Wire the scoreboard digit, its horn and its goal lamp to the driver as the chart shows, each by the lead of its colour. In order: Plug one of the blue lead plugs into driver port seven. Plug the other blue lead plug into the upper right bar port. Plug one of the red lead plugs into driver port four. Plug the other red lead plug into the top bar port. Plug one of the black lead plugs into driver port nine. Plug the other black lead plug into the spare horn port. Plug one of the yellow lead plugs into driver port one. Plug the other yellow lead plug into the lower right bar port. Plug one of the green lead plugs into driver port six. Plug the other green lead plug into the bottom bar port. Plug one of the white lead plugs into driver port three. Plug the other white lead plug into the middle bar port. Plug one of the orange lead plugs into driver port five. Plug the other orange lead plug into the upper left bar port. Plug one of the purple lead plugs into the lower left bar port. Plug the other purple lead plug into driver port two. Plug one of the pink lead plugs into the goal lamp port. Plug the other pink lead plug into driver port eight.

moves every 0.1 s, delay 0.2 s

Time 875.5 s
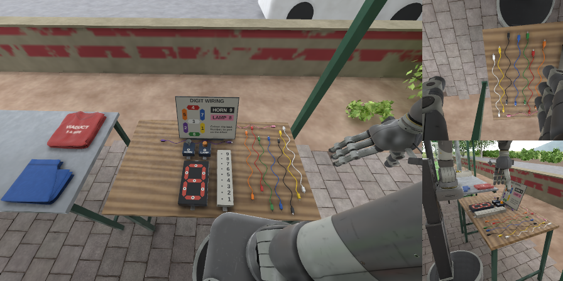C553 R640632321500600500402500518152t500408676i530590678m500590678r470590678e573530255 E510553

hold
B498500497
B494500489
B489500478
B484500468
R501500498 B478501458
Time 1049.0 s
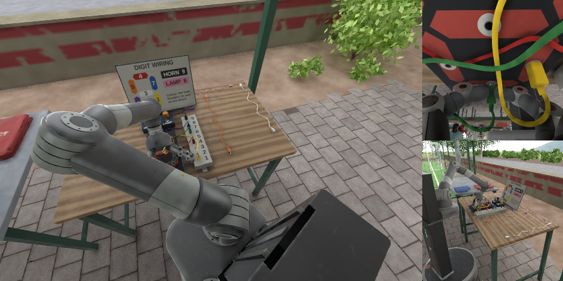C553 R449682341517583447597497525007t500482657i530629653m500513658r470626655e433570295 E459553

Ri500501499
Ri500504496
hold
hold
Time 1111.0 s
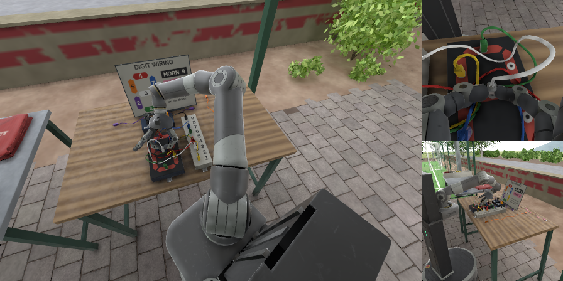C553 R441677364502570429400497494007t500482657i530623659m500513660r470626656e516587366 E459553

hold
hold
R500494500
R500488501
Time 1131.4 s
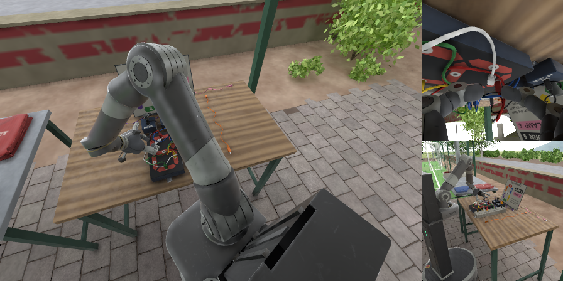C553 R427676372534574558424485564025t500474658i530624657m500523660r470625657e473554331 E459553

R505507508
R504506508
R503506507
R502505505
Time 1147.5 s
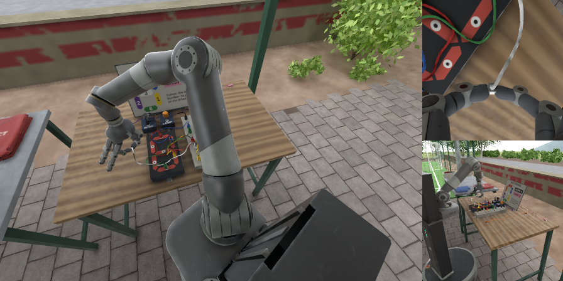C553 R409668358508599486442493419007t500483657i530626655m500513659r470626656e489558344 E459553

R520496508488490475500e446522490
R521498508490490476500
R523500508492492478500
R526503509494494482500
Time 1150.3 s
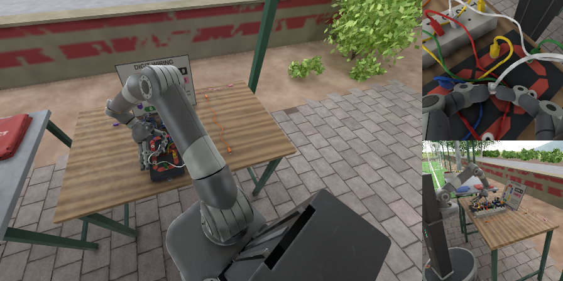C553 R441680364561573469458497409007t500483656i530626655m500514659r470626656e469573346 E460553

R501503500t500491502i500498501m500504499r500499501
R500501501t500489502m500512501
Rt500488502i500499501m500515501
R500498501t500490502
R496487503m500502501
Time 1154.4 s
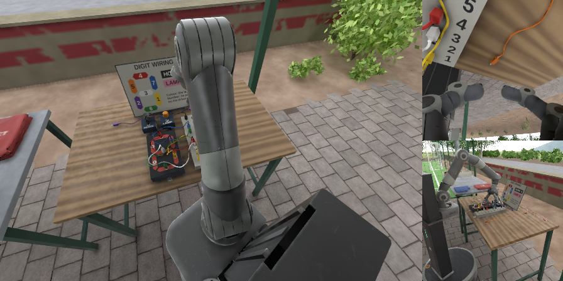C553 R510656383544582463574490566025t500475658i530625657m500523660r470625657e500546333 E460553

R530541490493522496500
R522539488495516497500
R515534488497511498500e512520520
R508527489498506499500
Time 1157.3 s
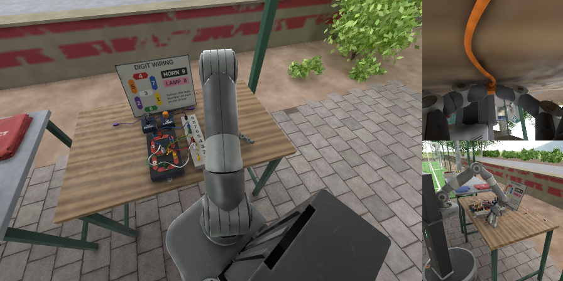C553 R528692372526571434596489525011t500480658i530625656m500514661r470625657e508567355 E459553

R500501499i500493506m500468474r500492506
Rt500524485i500492506m500466473r500492506
Rr500492505
Ri500492506r500492505
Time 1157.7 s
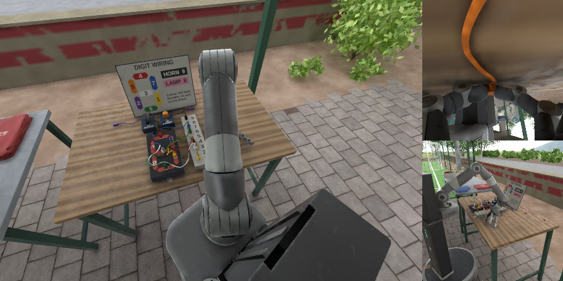C553 R528692372527571435596488526007t500481656i530623658m500512659r470616664e507567354 E459553

Rt500523485m500465472r500492505
Ri500492506r500492505
Ri500507494r500514490
Ri500509492r500518487
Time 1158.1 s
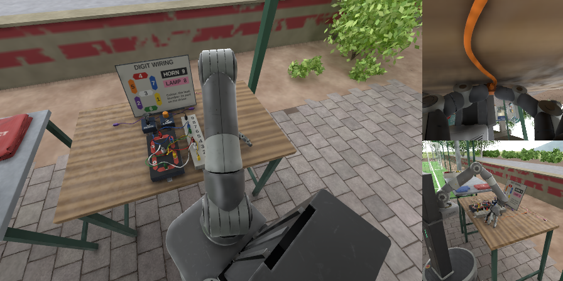C553 R528692372527571435596487526007t500482657i530621659m500512659r470607670e507567354 E459553

Ri500510491r500518487
Ri500504496r500510492
Ri500499501
Ri500496504
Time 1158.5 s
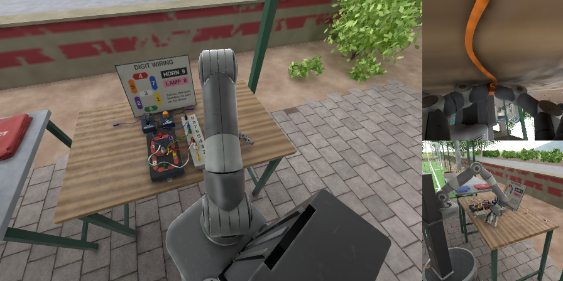C553 R528692372526571434596488526007t500482657i530630651m500512659r470623658e508567354 E459553

Ri500496503
hold
hold
hold
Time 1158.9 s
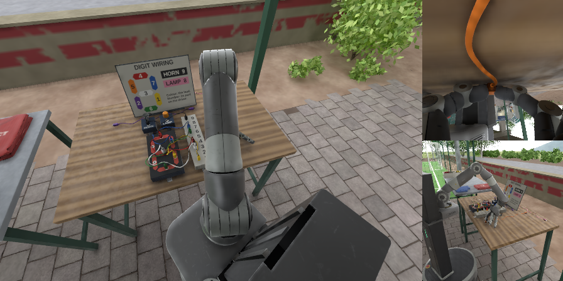C553 R528692372526571434596489526007t500482657i530626655m500512659r470626655e508567354 E459553

R498489507
R496475515500498501500
R495461522503493502500
R496453525507487502500
R498447529509483503500e499468471
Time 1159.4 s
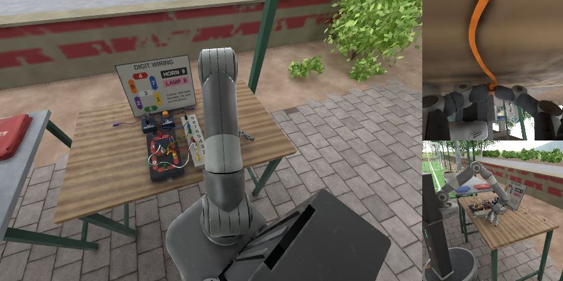C553 R527684376527572436595490528007t500482657i530625656m500512659r470626655e506562351 E459553

R504447530509481505500
R521456527509479507500
R537468523509478508500
R551481518510477509500
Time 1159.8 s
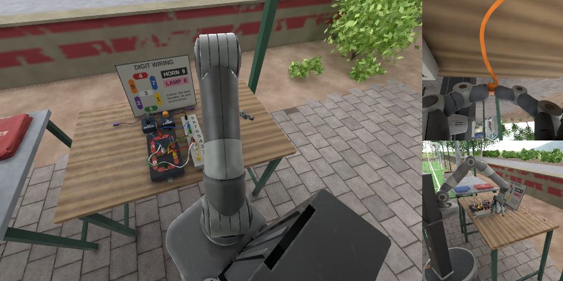C553 R529662390536582455585490551007t500482657i530625656m500512659r470626655e508548337 E459553

R559490516510476510500
R562491517509474511500
R561488519509474512500
R556486520508475513500
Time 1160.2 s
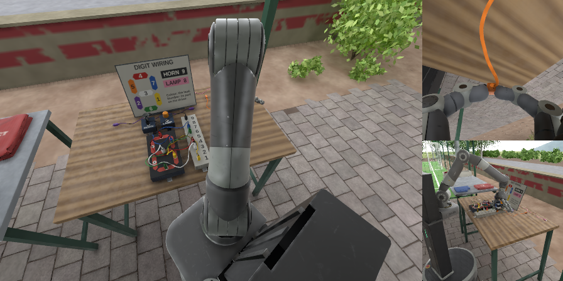C553 R552654399535592482562492578007t500482657i530625656m500512659r470626655e519540326 E459553

R551485520506476513500
R542486522505477513500e537507498
R533485526504476514500
R511487523502475515500
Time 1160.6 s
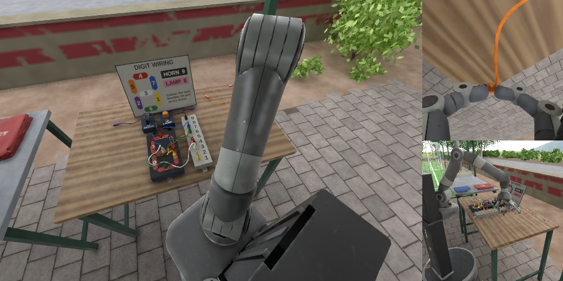C553 R575648408520598502529493595007t500482657i530625656m500512659r470626655e534540322 E459553

R473495513500474516500
R446502504499473516500
R438505498498472516500
R438508495495472516500
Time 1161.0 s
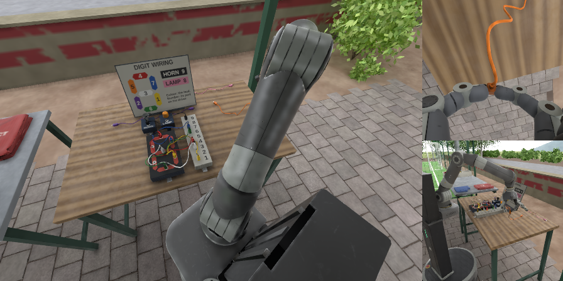C553 R572644416494600506492494599007t500482657i530625656m500512659r470626655e543544323 E459553

R437509495493473515500
R435509495492473514500
R435509495490474513500
R436509495489475512500e498526532
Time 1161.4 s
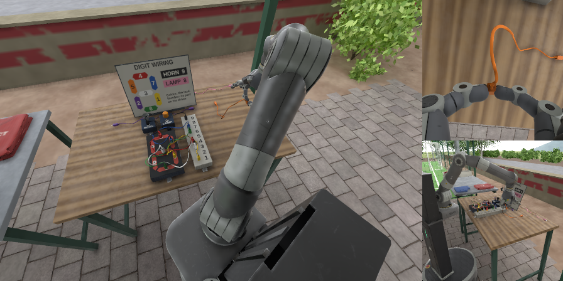C553 R544646414472596491452494587007t500482657i530625656m500512659r470626655e544549330 E459553

R436510495489475511500
R436511493488477509500
R435513492488478507500
R439516489489480506500
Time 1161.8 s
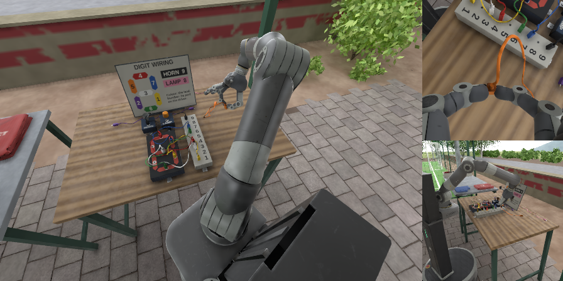C553 R515650411465586464422495563007t500482657i530625656m500512659r470626655e540560344 E459553

R444518486490482505500
R453520483492485504500
R464521482493488502500
R476520482494492501500
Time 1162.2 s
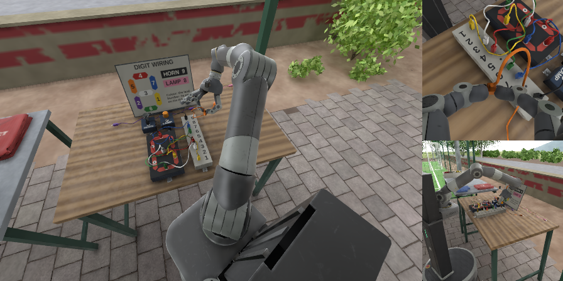C553 R489657405473576441407496537007t500482657i530625656m500512659r470626655e528572357 E459553

R485519484497495501500
R492514487499497501500
R497505494
hold
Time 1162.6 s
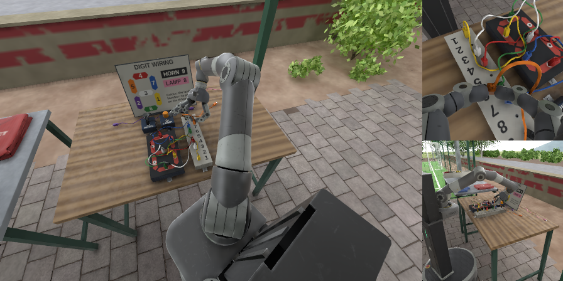C553 R479666398479571433404497526007t500482657i530625656m500512659r470626655e524576359 E459553

hold
hold
R499503494
R497506488
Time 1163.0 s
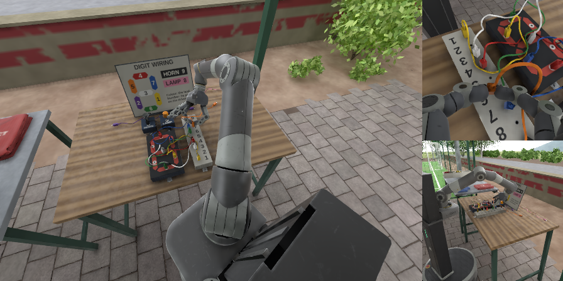C553 R479667397479571433404496526007t500482657i530625656m500512659r470626655e524576359 E459553

R496509484499500500500
R496512483
R496514485
R497513489
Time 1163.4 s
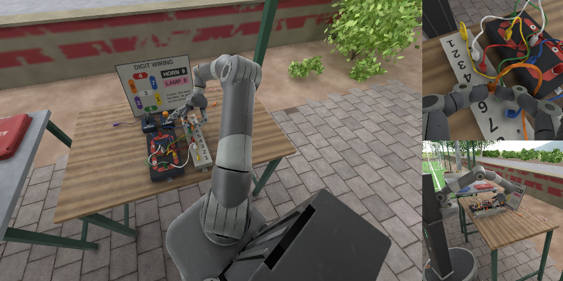C553 R478670391479570432404497526007t500482657i530625656m500512659r470626655e525574358 E459553

R498512492
R498511495e504505503
R499510497
R501510499
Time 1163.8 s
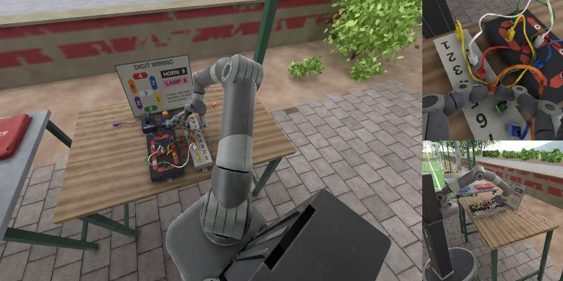C553 R476675387479570432404496526007t500482657i530625656m500512659r470626655e526574358 E459553

R501509500
R500509500
R500510499
R500511499
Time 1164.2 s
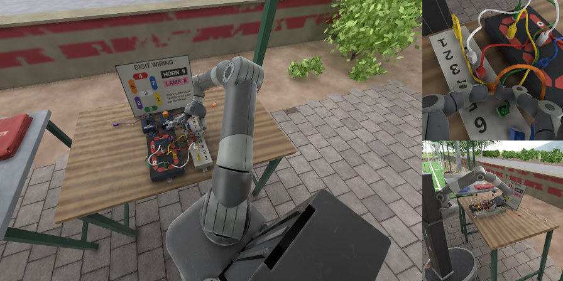C553 R476678387479570432404496526007t500482657i530625656m500512659r470626655e527576359 E459553

hold
hold
hold
hold
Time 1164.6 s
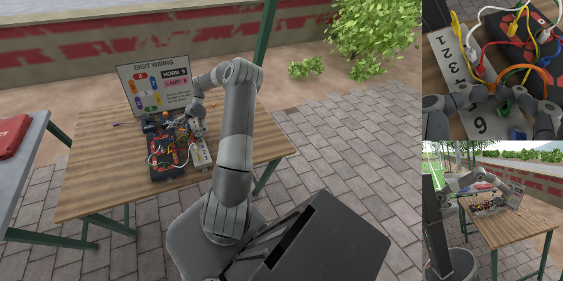C553 R476680387479571432404496526007t500482657i530625656m500513659r470627655e526577360 E459553

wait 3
R500503499t500499500i500499502m500486491r500498502
R500500500t500491502m500513501
Rt500490502i500499501m500516501
R501499501m500518502r500498501
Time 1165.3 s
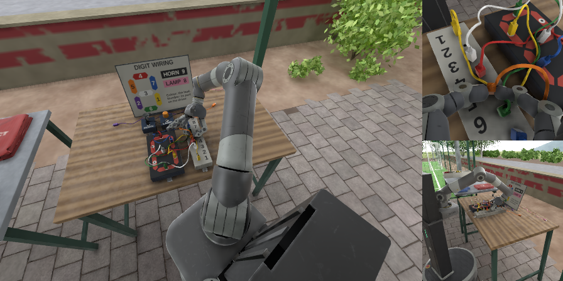C553 R476680387479571432404496526008t500480657i530625656m500511659r470626656e527577360 E459553

R502489506t500497500m500513501
R504477513t500501500
R506465520500504500500m500503500
R509457526500510500500t500502500m500499500r500501500
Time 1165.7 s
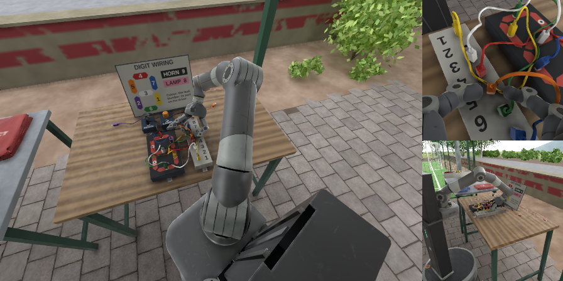C553 R477676389479570432404497526033t500473658i530624657m500530660r470624657e526576359 E459553

R512452532500518501500m500496499r500501500
R513452535500524501500m500493500
R512457535500527501500m500493500
R512464534500530501500m500494500
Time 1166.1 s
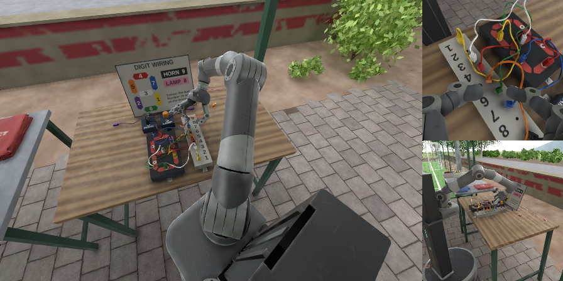C553 R481657401466571438411496545031t500475658i530624657m500530660r470625656e530571355 E460553

R511472533500531501500
R511479531500531501500
R509485530501532501500
R510490529501532500500
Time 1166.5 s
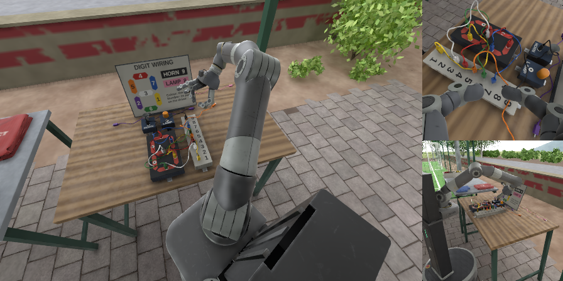C553 R485643416442570459439495579025t500475658i530624657m500523660r470625657e536565350 E459553

R509496527501532500500
R508502526501532501500
R508506523502531500500
R509509521502532500500
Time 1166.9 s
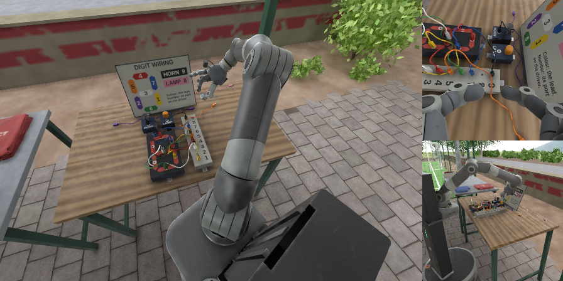C553 R489640429429570491483495598024t500475658i530624657m500523660r470625657e538557342 E459553

R508512519501532500500
R507515517501532499500
R506516515502531499500
R507516513502531499500
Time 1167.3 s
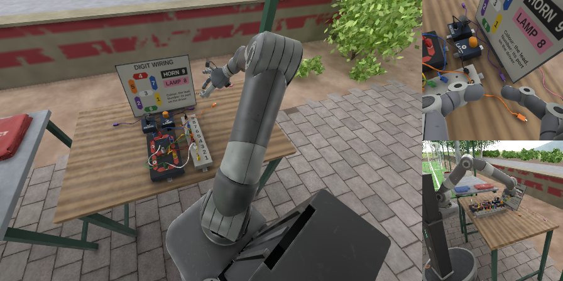C553 R492644440433570525530494595024t500475658i530624657m500523660r470625657e535549334 E459553

R507517512501532499500e491490488
R505518512501531499500
R504516509501527499500
R503513507501523499500
